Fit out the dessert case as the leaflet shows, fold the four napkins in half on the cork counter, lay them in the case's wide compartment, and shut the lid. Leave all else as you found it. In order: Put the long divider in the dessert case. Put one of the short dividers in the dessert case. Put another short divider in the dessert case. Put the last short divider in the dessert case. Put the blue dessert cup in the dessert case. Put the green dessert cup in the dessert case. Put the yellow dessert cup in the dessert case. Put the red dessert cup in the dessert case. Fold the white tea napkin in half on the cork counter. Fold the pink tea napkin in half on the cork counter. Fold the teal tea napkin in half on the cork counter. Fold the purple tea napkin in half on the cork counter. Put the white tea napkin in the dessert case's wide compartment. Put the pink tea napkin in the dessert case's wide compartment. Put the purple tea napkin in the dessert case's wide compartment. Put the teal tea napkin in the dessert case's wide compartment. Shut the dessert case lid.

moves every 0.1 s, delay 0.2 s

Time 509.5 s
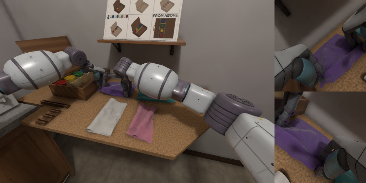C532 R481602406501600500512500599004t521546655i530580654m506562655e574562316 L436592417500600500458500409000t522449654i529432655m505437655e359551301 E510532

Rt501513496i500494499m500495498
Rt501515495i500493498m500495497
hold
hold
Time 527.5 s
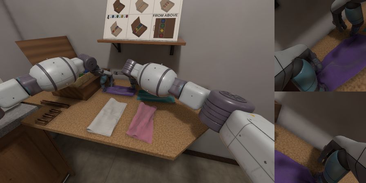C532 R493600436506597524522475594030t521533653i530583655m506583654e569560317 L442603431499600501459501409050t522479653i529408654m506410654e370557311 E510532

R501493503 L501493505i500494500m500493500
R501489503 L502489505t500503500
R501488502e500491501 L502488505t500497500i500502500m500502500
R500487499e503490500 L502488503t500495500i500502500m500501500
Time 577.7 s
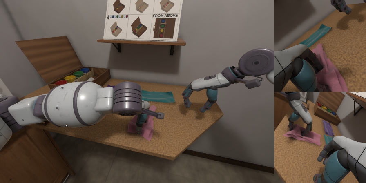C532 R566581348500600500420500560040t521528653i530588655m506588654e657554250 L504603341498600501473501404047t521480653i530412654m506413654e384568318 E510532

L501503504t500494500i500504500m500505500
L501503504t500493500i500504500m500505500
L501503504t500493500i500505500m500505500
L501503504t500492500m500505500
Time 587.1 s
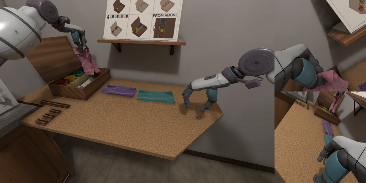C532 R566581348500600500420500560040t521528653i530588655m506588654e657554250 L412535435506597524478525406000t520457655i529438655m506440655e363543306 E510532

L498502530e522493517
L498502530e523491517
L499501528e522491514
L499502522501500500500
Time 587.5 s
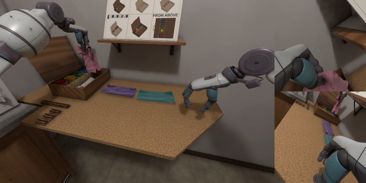C532 R566581348500600500420500560040t521528653i530588655m506588654e657554250 L411536448506597524478525406000t520457655i529438655m506440655e373541313 E510532

L499500514
L499500507
L500499502
hold
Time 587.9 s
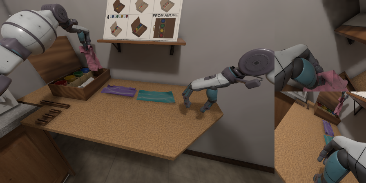C532 R566581348500600500420500560040t521528653i530588655m506588654e657554250 L410536458506597525478525406000t520457655i529438655m506440655e380537319 E510532

L500500499501500500500
hold
hold
hold
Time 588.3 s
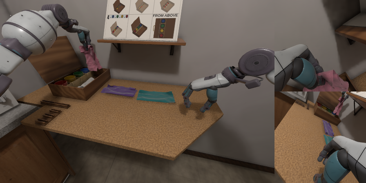C532 R566581348500600500420500560040t521528653i530588655m506588654e657554250 L410536458506597526478526406000t520457655i529438655m506440655e381537319 E510532

hold
hold
hold
hold
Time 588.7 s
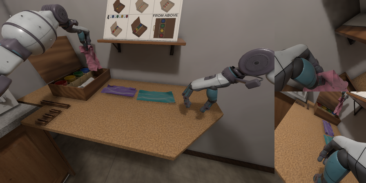C532 R566581348500600500420500560040t521528653i530588655m506588654e657554250 L410536458506596526478526406000t520457655i529438655m506440655e380538319 E510532

hold
hold
hold
hold
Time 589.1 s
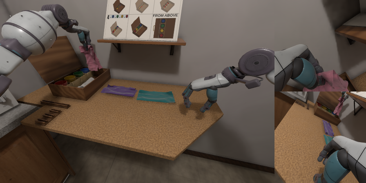C532 R566581348500600500420500560040t521528653i530588655m506588654e657554250 L410536458506596526478526406000t520457655i529438655m506440655e380538319 E510532

hold
hold
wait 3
L500503502501500500500
L499507504502500500500
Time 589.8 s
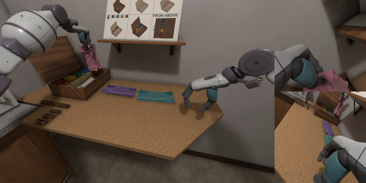C532 R566581348500600500420500560040t521528653i530588655m506588654e657554250 L410536458506596526478526406000t520457655i529438655m506440655e380538319 E510532

L498513507503500499500
L498517509505500498500
L498520510505500498500
L498519510505500499500
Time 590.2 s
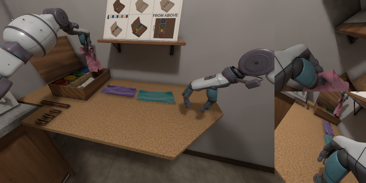C532 R566581348500600500420500560040t521528653i530588655m506588654e657554250 L410539460507596529478529407000t520457655i529438655m506440655e380540319 E510532

L499517510505499499500
L500515511505499499500
L501514512505500499500
L503512512504500499500
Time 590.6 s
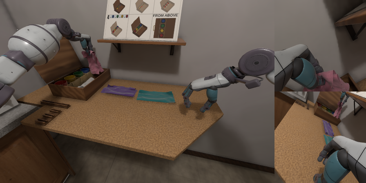C532 R566581348500600500420500560040t521528653i530588655m506588654e657554250 L410547464508593535479536409000t520456655i529438655m506440655e379546318 E510532

L503512513504500499500
L504512513504500499500
L503511512
L503511510502500500500
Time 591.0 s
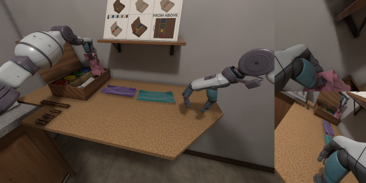C532 R566581348500600500420500560040t521528653i530588655m506588654e657554250 L410552470510591541479542412000t520456655i529438655m506440655e381549319 E510532

L502510507502500500500
L501512503e499504500
L500511500500500500500e497502499
L499511498499500500500
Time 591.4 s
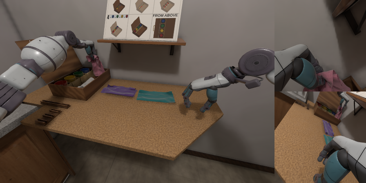C532 R566581348500600500420500560040t521528653i530588655m506588654e657554250 L411556473510590543479544413000t520456655i529438655m506440655e383552320 E510532

L499511496498500500500
L499511495498500500500
L498511493497500501500
L498512492496500501500
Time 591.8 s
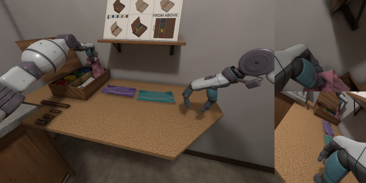C532 R566581348500600500420500560040t521528653i530588655m506588654e657554250 L411561472510590541479543412000t520456655i529438655m506440655e382553319 E510532

L498512490496500501500
L498513489495500501500
L498513489495500501500
L498512489495500501500
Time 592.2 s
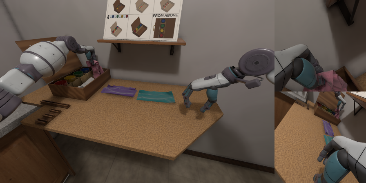C532 R566581348500600500420500560040t521528653i530588655m506588654e657554250 L410566469509593537479538410000t520456655i529438655m506440655e380555318 E510532

L498512489495500501500
L498512489496500501500
L498513489495500501500
L498513489495500501500
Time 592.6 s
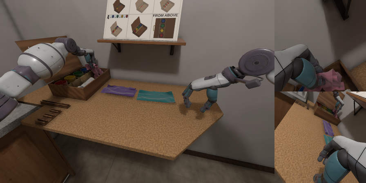C532 R566581348500600500420500560040t521528653i530588655m506588654e657554250 L410571464507595531479532408000t520456655i529438655m506440655e377556316 E510532

L498511489495500501500
L498512489495500501500
L498512489495500501500
L498512488496501501500
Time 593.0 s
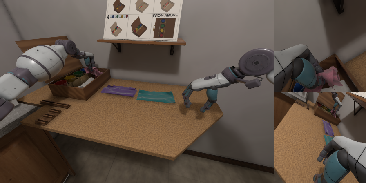C532 R566581348500600500420500560040t521528653i530588655m506588654e657554250 L409576459506597525478525406000t520456655i529438655m506440655e375557314 E510532

L497512488496501502500e492499494
L497512488495500502500
L498511488495500501500
L498512488496500501500
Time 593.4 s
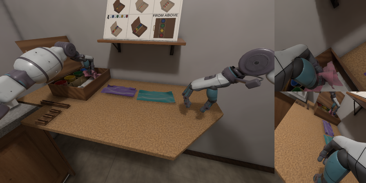C532 R566581348500600500420500560040t521528653i530588655m506588654e657554250 L408581454504598519477519405000t520456655i529438655m506440655e372558312 E510532

L498512488496500501500
L498511489495500501500
L497511489495500501500
L498511488495500502500
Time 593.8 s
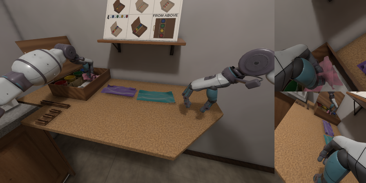C532 R566581348500600500420500560040t521528653i530588655m506588654e657554250 L407586449502599513477513404000t520456655i529438655m506440655e370559310 E510532

L498512488496500502500
L498512488496500501500
L498510490496500501500
L499506493
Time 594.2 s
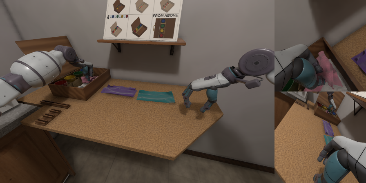C532 R566581348500600500420500560040t521528653i530588655m506588654e657554250 L406591444500600507477507403000t520456655i529438655m506440655e368560308 E510532

L499503497
L499502499499500500500
hold
hold
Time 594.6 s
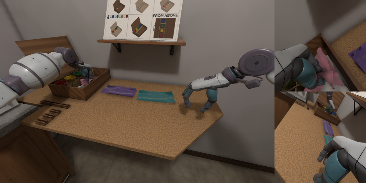C532 R566581348500600500420500560040t521528653i530588655m506588654e657554250 L405594441499600504477504403000t520456655i529438655m506440655e366561307 E510532

hold
L500503497499500500500
L499508495498500501500
L499511495
L500511498
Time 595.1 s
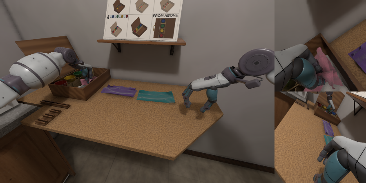C532 R566581348500600500420500560040t521528653i530588655m506588654e657554250 L405594441499600503477503403000t520456655i529438655m506440655e366561307 E510532

L500510500
L501509502
hold
L500502501
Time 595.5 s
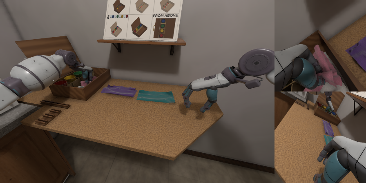C532 R566581348500600500420500560040t521528653i530588655m506588654e657554250 L405598439498600502477501403000t520456655i529438655m506440655e366562306 E510532

Lm500505497
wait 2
L500501500
L500502500
L500503500
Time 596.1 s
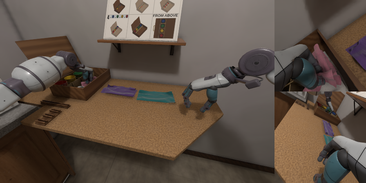C532 R566581348500600500420500560040t521528653i530588655m506588654e657554250 L405600440498600502477501403000t520456654i529438655m506440654e366563306 E510532

L500503500
L500503500
hold
hold
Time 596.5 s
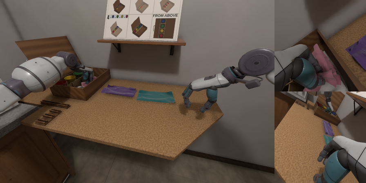C532 R566581348500600500420500560040t521528653i530588655m506588654e657554250 L405600440498600502477501403000t520456654i529438655m506440654e366563306 E510532

hold
L500503500
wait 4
L500500501t503482494i500508497m500502498
L500499502t502493497i500497500m500493500
L500497503t501505498i500485501m500484500
L500496503t501509499i500482500m500486500
L501494503t501512500i500481499m500485500
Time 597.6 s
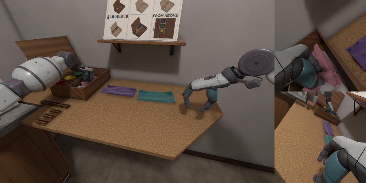C532 R566581348500600500420500560040t521528653i530588655m506588654e657554250 L405600440498600502477501403000t520456654i530438655m506438654e367563307 E510532

L501495503t500507500i500490499m500492500
L501495503t500502500
L501497504
L502498505
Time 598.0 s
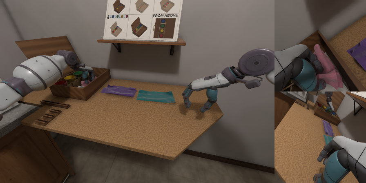C532 R566581348500600500420500560040t521528653i530588655m506588654e657554250 L405598441498600502477501403026t521466653i530418655m506420654e368562308 E510532

L502499506
L502500507
L501502507
L501505505
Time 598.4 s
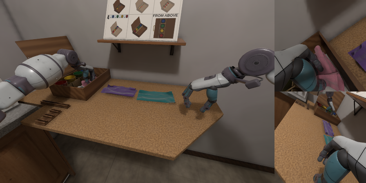C532 R566581348500600500420500560040t521528653i530588655m506588654e657554250 L406597443498600502477501403027t521465653i530418654m506419654e370562309 E510532

L501507503
L500507501
L500506500
hold
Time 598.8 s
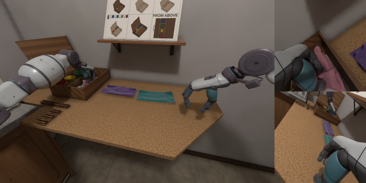C532 R566581348500600500420500560040t521528653i530588655m506588654e657554250 L406599445498600502477501403027t521465653i530418654m506419654e372562311 E510532

hold
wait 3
L500502500
hold
L500503500
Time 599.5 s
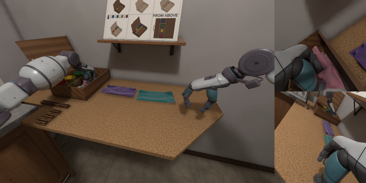C532 R566581348500600500420500560040t521528653i530588655m506588654e657554250 L406600445498600502477501403027t521465653i530418654m506419654e372563311 E510532

Li500501500
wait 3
L499503501t501500501
hold
hold
